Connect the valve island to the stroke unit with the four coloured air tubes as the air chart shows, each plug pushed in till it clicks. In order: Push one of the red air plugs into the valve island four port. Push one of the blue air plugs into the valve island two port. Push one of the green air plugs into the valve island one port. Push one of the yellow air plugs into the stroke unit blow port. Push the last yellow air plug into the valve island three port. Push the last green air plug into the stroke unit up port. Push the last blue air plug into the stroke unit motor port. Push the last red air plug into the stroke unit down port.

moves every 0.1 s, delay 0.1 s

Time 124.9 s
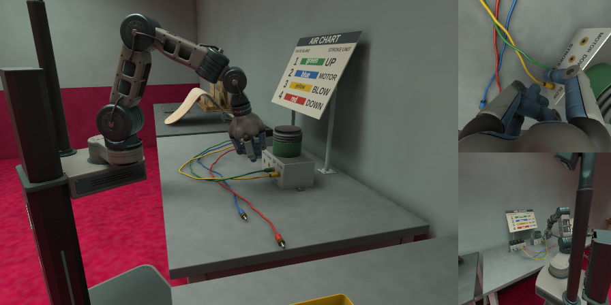C518 R518583477524597508596478482000t500521628i534500658m500481596r502500648e437487478

R487497476505519499500e484498488
R488499475505519499500
R488501474505518498500
R489502474504518497500
R489503474504519497500
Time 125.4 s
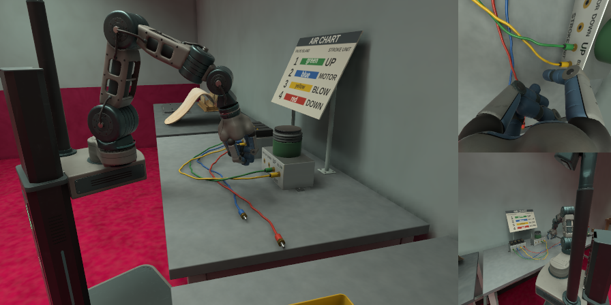C518 R512582464530595508583478449000t500521628i534500658m500481596r502500648e429486473

R489505474504519497500
R489507475504518497500
R490508476503518497500
R491509477503519496500
R492511479503519496500
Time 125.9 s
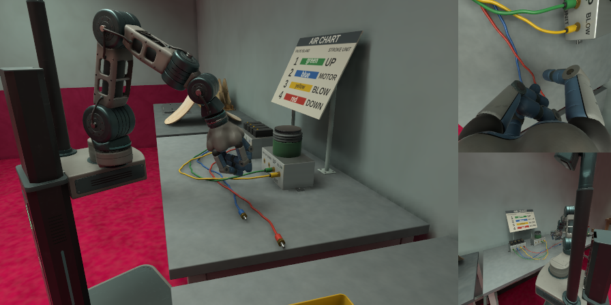C518 R506585450537593503559479422000t500521628i534500658m500481596r502500648e425486470

R492512481502519496500
R493514482502518496500
R494517484502515496500
R495520486501512497500
R497517491500507498500
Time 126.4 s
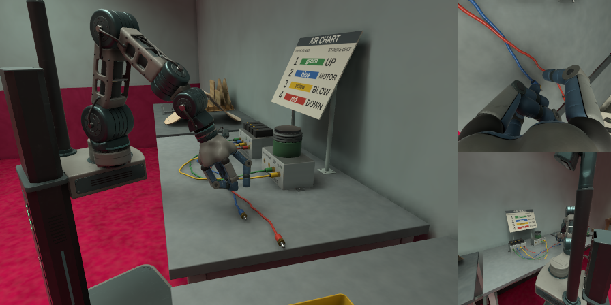C518 R503593440543590494530480407000t500521628i534500658m500481596r502500648e426487467

R498511496500503499500
R499505498
hold
hold
hold
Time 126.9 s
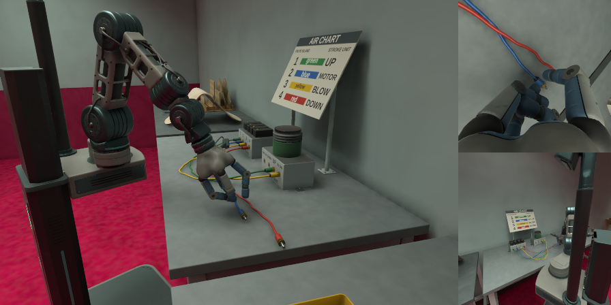C518 R502597438544589492525480405000t500521628i534500658m500481596r502500648e428488466

hold
R500503501
R500506501
R501510500
R501513500
R501515501500499500500
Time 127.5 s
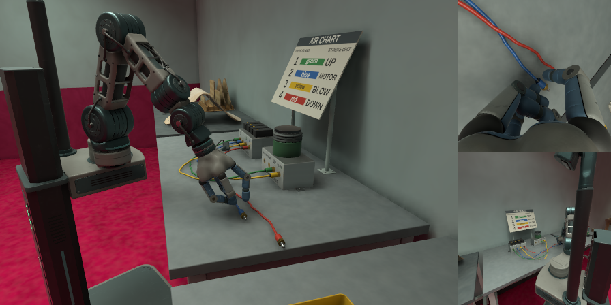C518 R502601438544589492525480405000t500521628i534500658m500481596r502500648e431489464

R501515501
R501511500
R500507500
R499505500
hold
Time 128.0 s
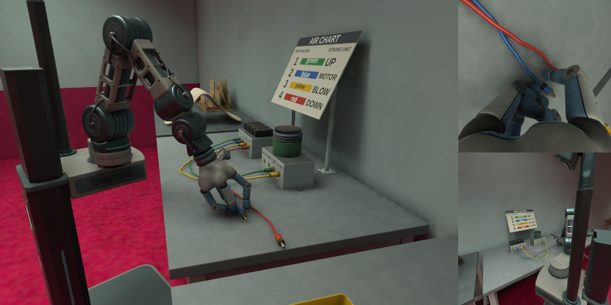C518 R503607439544589493526480406000t500521628i534500658m500481596r503500647e435491462

Rr502500499
R500501500m500495501
Rr502500499
Rr503500499
Ri491500501r500500501
Ri491500500r499500501
Ri482500493
Ri482500493r501500499
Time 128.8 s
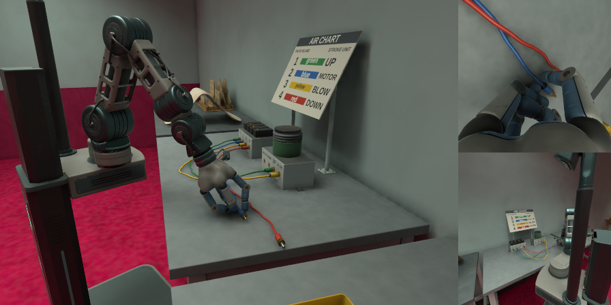C518 R503607439544589493526480406000t500521628i527500657m500481596r503500647e435491462

R500502500i483500492r502500498
Ri483500492r503500498
Rr502500499
Ri484500492
hold
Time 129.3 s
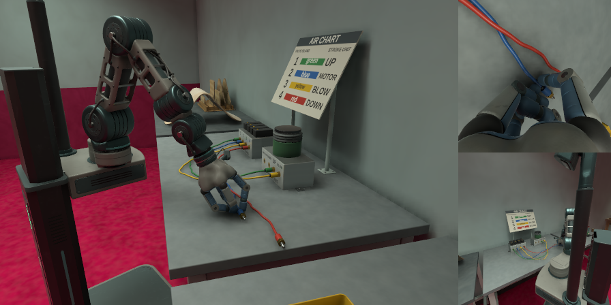C518 R503607439545589493526479406000t500521628i522500655m500481596r502500647e435491462

Rr504500498
Rr505500497
Rr506500496
Rr507500496
Rr508500495
R498499500r509500494
R498496500r510500493
